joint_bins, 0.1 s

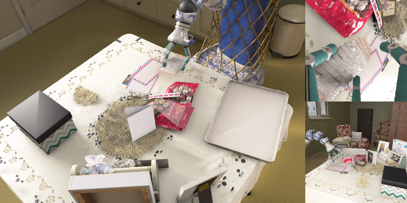R joints -25 14 -29 25 -63 -32 57, 724 287 64, 58 20 -79, 65 -69 31, 95, tips 0 -51 148, 51 30 147, -48 29 147. Torso joints 358. Camera 1304 1035 870, -35 -58 -74, -79 60 -9

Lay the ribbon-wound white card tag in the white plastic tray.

129 131 127 127 131 126 127 144 128 128 128 128 128 128 128 128 128 128
